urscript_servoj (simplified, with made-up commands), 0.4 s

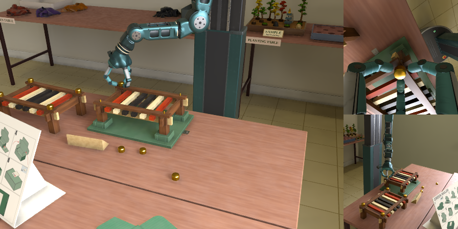R joints 56 4 86 -6 -50 -171, 292 -328 865, 0 0 -100, -45 89 0, 36, tips 0 -27 137, 23 13 137, -23 13 137. Torso joints 835. Base. Camera 1512 387 1466, -82 -32 -47, -36 93 0
servoj([0.9748, 0.0683, 1.5008, -0.1025, -0.8763, -2.9767])
rq_move(192)
set_thumb([0.000, -0.027, 0.137])
set_index([0.023, 0.013, 0.137])
set_middle([-0.023, 0.013, 0.137])
set_torso([0.835])
set_base([0.000, 0.000, 0.0000])

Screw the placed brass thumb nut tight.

servoj([0.9545, 0.0734, 1.4949, -0.1845, -0.8930, -2.8585])
rq_move(212)
set_thumb([0.000, -0.020, 0.135])
set_index([0.017, 0.009, 0.135])
set_middle([-0.017, 0.010, 0.135])
set_base([0.000, 0.000, -0.0001])
